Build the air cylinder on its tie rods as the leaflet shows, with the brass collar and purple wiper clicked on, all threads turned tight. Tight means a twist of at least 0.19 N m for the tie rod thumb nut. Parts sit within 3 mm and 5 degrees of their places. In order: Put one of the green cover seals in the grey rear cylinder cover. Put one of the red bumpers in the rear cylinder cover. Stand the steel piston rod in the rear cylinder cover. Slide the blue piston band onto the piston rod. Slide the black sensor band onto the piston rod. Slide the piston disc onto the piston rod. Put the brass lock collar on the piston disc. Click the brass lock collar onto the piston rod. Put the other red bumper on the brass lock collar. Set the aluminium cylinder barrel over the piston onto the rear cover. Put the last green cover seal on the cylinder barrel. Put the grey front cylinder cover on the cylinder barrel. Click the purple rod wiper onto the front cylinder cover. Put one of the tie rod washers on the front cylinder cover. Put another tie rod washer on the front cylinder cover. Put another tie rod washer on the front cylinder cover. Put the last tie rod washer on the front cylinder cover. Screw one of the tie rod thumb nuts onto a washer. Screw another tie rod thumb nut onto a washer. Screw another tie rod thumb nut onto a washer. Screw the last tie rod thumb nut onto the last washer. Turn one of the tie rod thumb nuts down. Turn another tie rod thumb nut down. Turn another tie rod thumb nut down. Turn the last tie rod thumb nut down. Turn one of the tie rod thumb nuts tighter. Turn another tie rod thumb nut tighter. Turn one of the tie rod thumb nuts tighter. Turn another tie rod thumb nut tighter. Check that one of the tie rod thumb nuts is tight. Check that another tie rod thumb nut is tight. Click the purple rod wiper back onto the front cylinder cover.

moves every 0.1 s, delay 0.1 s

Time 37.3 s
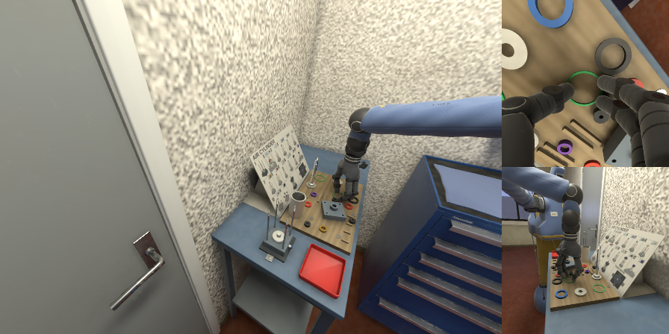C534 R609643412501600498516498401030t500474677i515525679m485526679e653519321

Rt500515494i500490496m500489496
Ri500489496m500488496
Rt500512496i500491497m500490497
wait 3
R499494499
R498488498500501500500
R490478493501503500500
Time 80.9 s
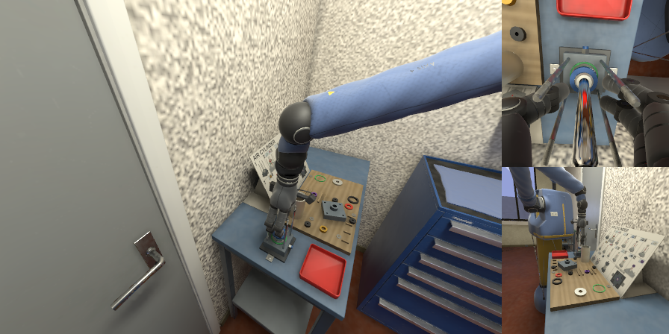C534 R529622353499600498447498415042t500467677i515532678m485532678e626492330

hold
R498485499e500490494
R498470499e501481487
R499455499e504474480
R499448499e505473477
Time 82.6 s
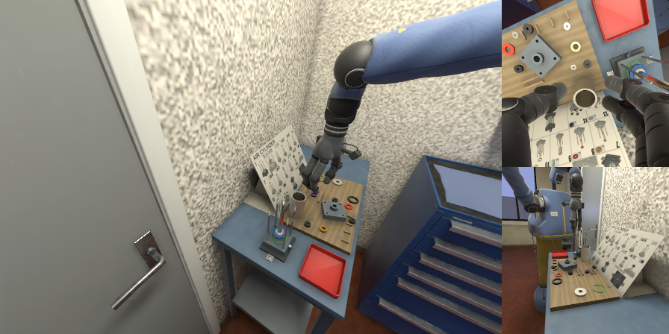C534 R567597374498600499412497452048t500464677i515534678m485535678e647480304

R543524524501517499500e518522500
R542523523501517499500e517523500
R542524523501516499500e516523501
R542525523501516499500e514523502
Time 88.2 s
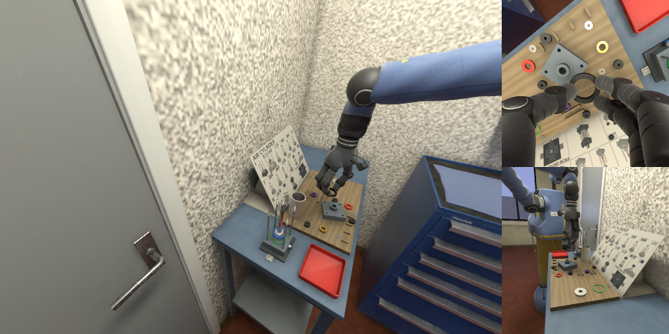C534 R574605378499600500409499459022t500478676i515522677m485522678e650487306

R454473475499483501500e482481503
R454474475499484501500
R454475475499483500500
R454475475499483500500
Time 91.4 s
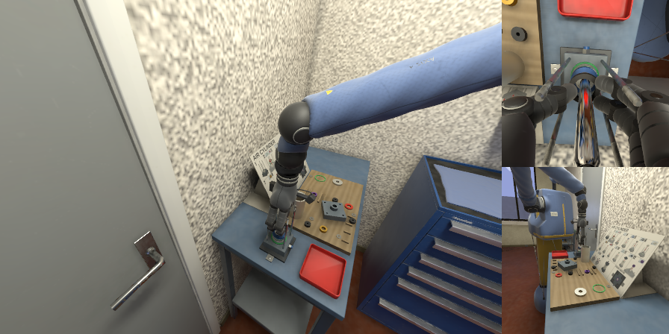C534 R529622353499600499447498415022t500478676i515522677m485522678e624489329

Rt500509496i500494497m500493497
Rt500498499i500503499m500502499
Rt500490501i500509501m500509501
Rt500489502i500510502m500510501
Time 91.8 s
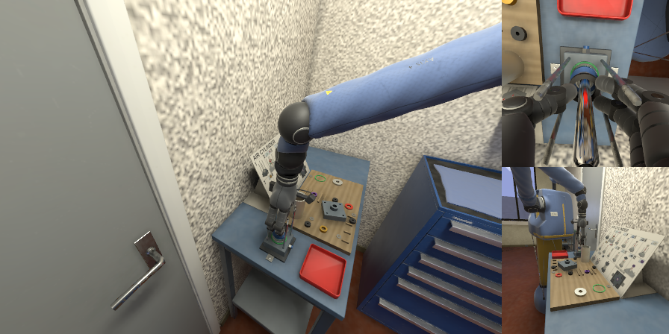C534 R529622353499600499447498415027t500475675i515525677m485525677e624489329

Rt500491501i500507501
Rt500497500m500503500
hold
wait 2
R499485499
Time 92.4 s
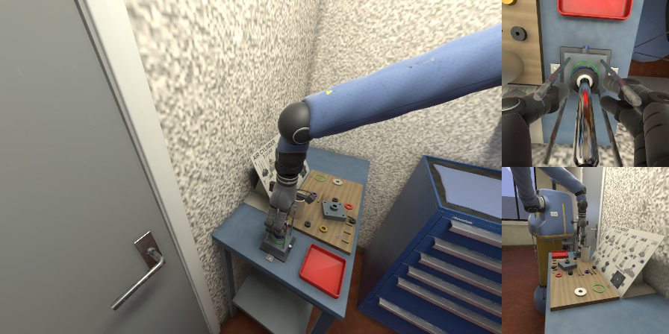C534 R529622353499600499447498415042t500467676i515531678m485532678e624489329

R499470499
R499455499e507475479
R499448499e505471476
R499443499e504470474
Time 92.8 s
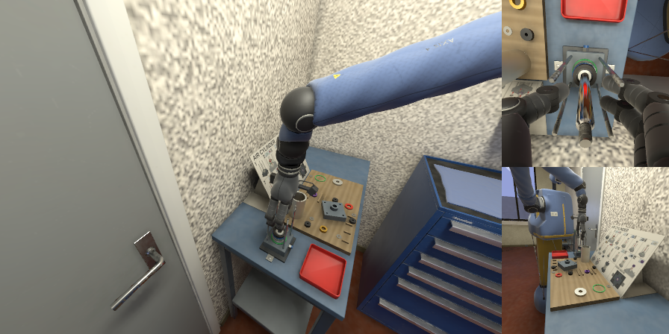C534 R529608353499600499447499415042t500467676i515532678m485532678e626479320

R500446501e505474475
R510458511e509483479
R522473523t500497500i500503500m500503500e513493484
R532491532e515503491
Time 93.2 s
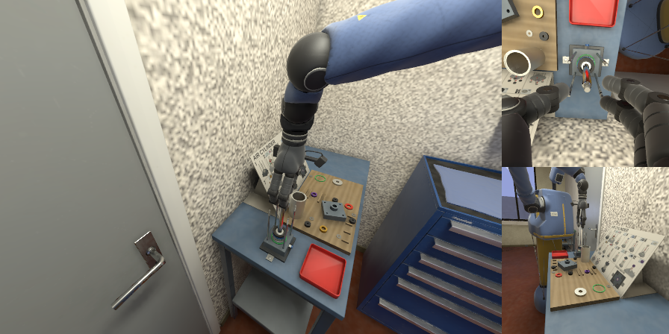C534 R531590355499600499447499415042t500467676i515532678m485532678e628471313

R537503536i500503500e516509496
R538510537e515512500
R537512537e513513502
R537513537e511514503
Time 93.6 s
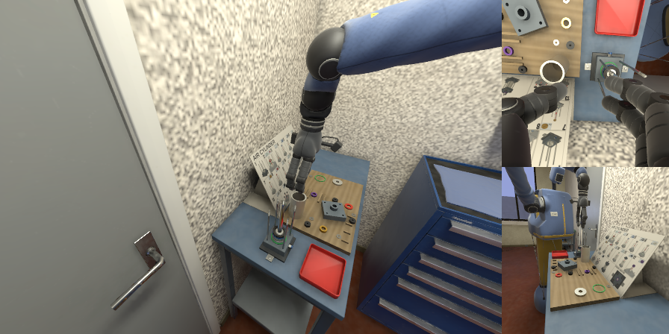C534 R546590370498600498447497415048t500464676i515535678m485535678e634474310

R537514537e509514504
R537515536501499499500e508514506
R537516536e507514507
R537517536e505515508
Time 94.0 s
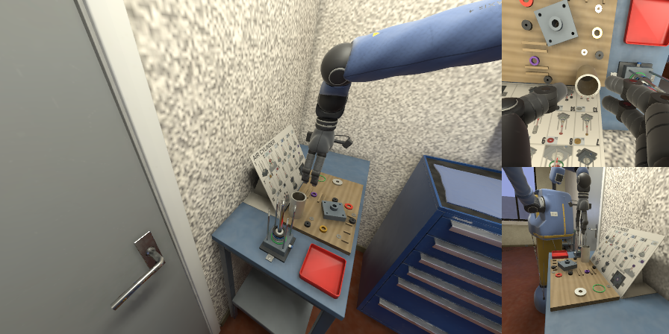C534 R564597387498600497447497415049t500464676i515535678m485535678e638480312

R537518536e503516509
R537518536e502516511
R536518536e500516512
R536519536
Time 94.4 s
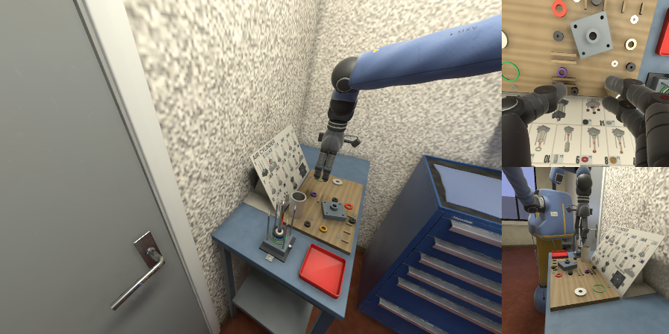C534 R578604401498600497447497415049t500464676i515535678m485535678e639485315

R536519536
R536520536
R535521536e498527519
R534523535e499533521
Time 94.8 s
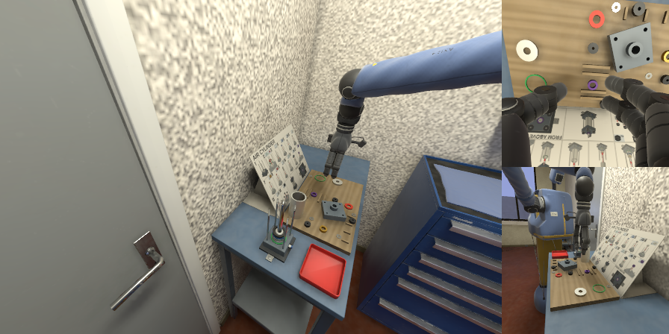C534 R594612416498600498447497415049t500464676i515535678m485535678e638492321

R535524534501499499500e496532521
R534526533e491529521
R530526531e489530521
R522525524e493532518
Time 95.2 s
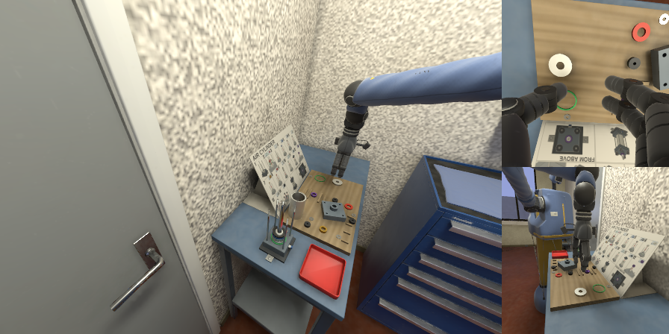C534 R611624432498600497448497415049t500464676i515535678m485535678e634507331

R514521515e499531513
R506512507
R501504501
hold
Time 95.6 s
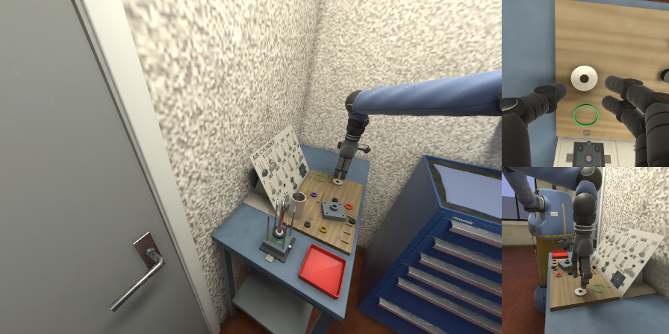C534 R617632438498600498448497415049t500464676i515535678m485535678e634514334

hold
hold
hold
R500506500
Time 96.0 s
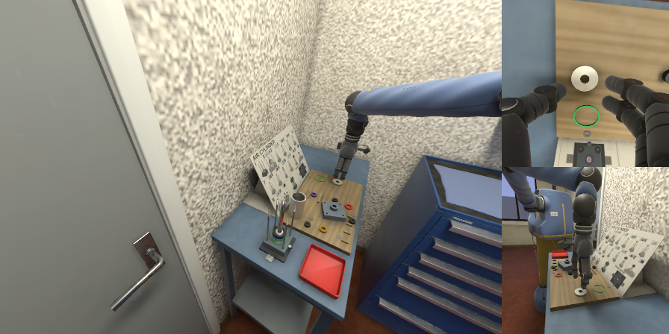C534 R617632438499600498448498415049t500464676i515535678m485535678e635514334

R501514500
R500519500
R499519499
R499515499
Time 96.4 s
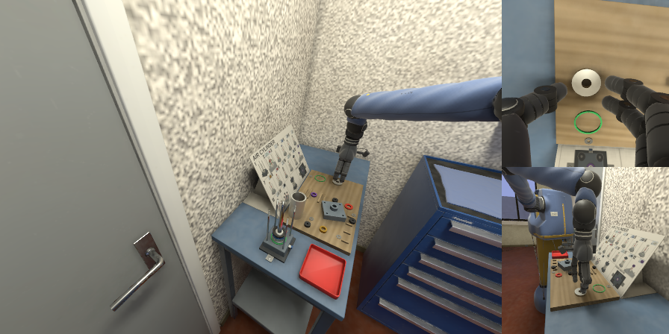C534 R618639438499600498448498415049t500464676i515535678m485535678e635519335

R499508499
R499503499
hold
hold
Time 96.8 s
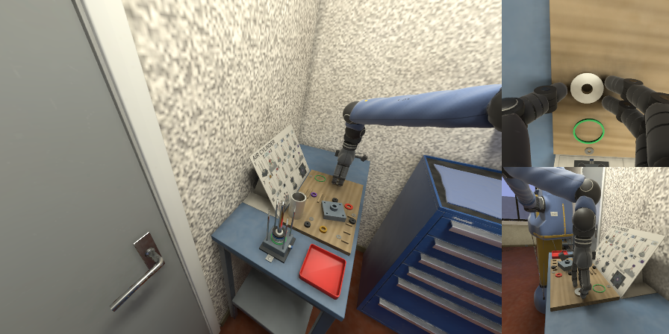C534 R618643438499600498448498415049t500464676i515535678m485535678e635520335

Rt500504500i500496500m500496500
Rt500512500i500488500m500488500
Rt500512500i500488500m500488500
Rt500512500i500488500m500488500
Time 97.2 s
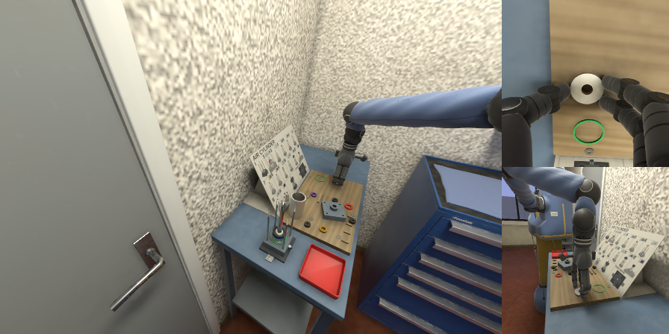C534 R618643438499600498448498415030t500474677i515526678m485526678e635520335

Rt500501500i500499500m500499500
Rt500505498i500496498m500495498
R499499499t500513495i500489496m500488496
Rt500518494i500486496m500485495
Rm500485495
hold
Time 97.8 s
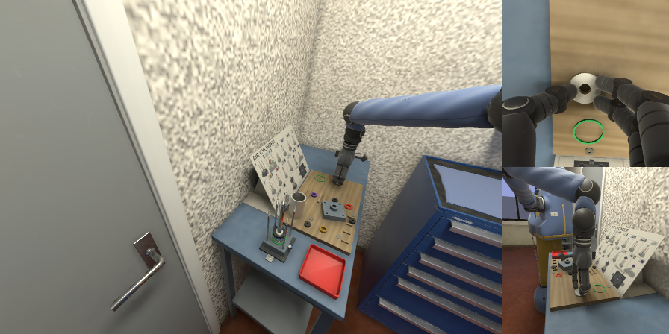C534 R618643438499600498448498415022t500478676i515522678m485522678e635520335

Rt500517493
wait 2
R499494499
R498489498
R491479492
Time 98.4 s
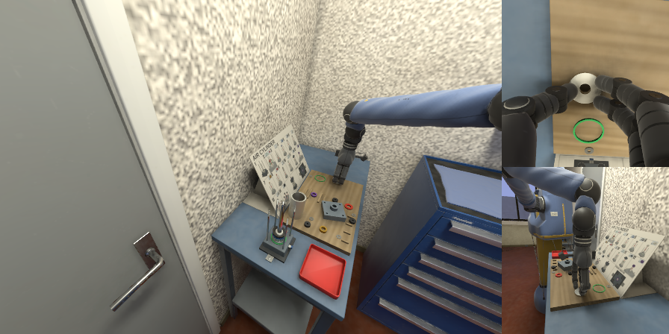C534 R618641438499600498448498415022t500478676i515522678m485522678e635520335

R483472483
R474469475
R468472469
R466474467e508482486
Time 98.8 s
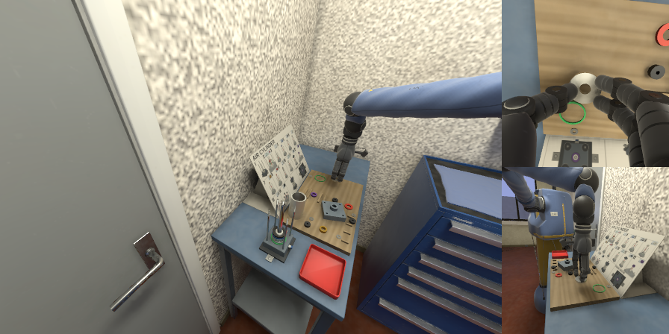C534 R610631431499600499448499415022t500478676i515522678m485522678e639513331

R464475466e506483487
R464475466e505484488
R464475466499501500500
R464476466
